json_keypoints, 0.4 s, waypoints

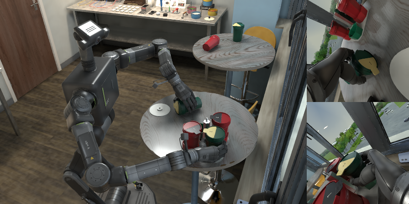R 608 -184 1131, 20 95 -25, 98 -21 2, 64, tips 15 7 125, 21 87 125, 4 86 125, -13 85 122, -27 83 110. L 448 121 1085, 26 21 -94, -63 78 0, 70, tips 15 -4 124, 21 -90 125, 4 -88 125, -12 -89 122, -27 -88 109. Base. Camera 591 -1115 2014, -21 78 -59, 98 21 -6
{"right": {"points": [583.1, -297.8, 1161.9, 566.4, -175.7, 1130.4, 649.0, -193.1, 1132.3], "thumb": [14.6, 6.9, 124.5], "index": [21.4, 86.8, 125.4], "middle": [3.9, 86.0, 125.4], "ring": [-12.5, 84.7, 121.6], "little": [-27.1, 83.0, 109.6]}, "left": {"points": [417.6, 96.3, 1197.8, 420.0, 156.1, 1084.6, 476.6, 86.4, 1084.6], "thumb": [15.3, -4.4, 124.4], "index": [21.1, -89.7, 125.5], "middle": [3.7, -88.4, 125.3], "ring": [-12.3, -89.3, 121.6], "little": [-27.2, -88.2, 109.5]}, "base": [0.0, 0.0, 0.000]}

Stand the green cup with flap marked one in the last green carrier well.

{"right": {"points": [583.7, -297.7, 1161.8, 573.4, -177.3, 1129.8, 641.9, -191.3, 1131.5], "thumb": [15.0, 33.4, 121.5], "index": [21.4, 72.2, 124.5], "middle": [4.1, 77.6, 124.3], "ring": [-11.9, 79.5, 121.2], "little": [-27.8, 83.0, 109.6]}, "left": {"points": [417.0, 95.8, 1198.0, 425.3, 149.2, 1084.9, 470.9, 92.9, 1084.9], "thumb": [15.2, -15.6, 123.9], "index": [21.1, -83.5, 125.4], "middle": [3.8, -85.1, 124.9], "ring": [-12.3, -83.3, 121.6], "little": [-27.7, -84.8, 109.1]}}
